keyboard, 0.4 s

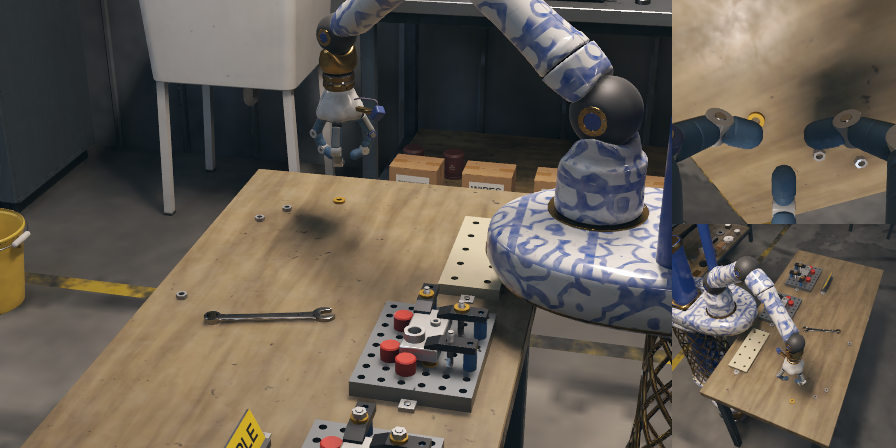R -8 832 1977, 2 100 0, -93 2 -36, 33, tips 0 -25 132, 21 12 132, -21 12 132. Base. Camera 944, -1 44 90, 100 2 0

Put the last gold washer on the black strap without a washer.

> a6 f68 w49
